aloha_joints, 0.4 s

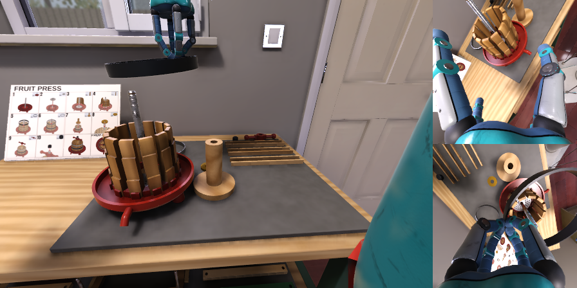R joints 113 69 -100 91 117 -85 -27, 490 -301 327, 0 1 -100, 39 92 1, 0, tips 0 -6 121, 6 0 122, 0 7 122, -7 0 122. L joints 64 47 -56 111 -97 51 -84, 457 23 227, 18 -73 -66, -92 -36 15, 126, tips 0 73 123, 96 0 108, 0 -73 123, -96 0 109. Torso joints 431. Base. Head -46 24. Camera 141 -67 298, 63 -66 -41, -72 -70 0
[1.113, 0.824, -0.969, 1.937, -1.696, 0.885, -1.466, 1.00, 0.000, 0.073, 0.123, 0.096, 0.000, 0.108, 0.000, -0.073, 0.123, -0.096, 0.000, 0.109, 1.972, 1.198, -1.752, 1.591, 2.040, -1.482, -0.476, 0.00, 0.000, -0.006, 0.121, 0.006, 0.000, 0.122, 0.000, 0.007, 0.122, -0.007, 0.000, 0.122, 0.431, 0.000, 0.000, 0.000, -0.802, 0.419]

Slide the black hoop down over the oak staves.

[1.026, 0.692, -1.017, 1.844, -1.813, 0.684, -1.711, 1.00, 0.000, 0.073, 0.123, 0.096, 0.000, 0.109, 0.000, -0.073, 0.123, -0.096, 0.000, 0.109, 1.881, 1.043, -1.782, 1.481, 2.009, -1.373, -0.317, 0.00, -0.001, 0.021, 0.099, -0.030, 0.000, 0.087, -0.002, -0.031, 0.081, 0.030, 0.000, 0.084, 0.432, 0.000, 0.000, 0.000, -0.801, 0.419]
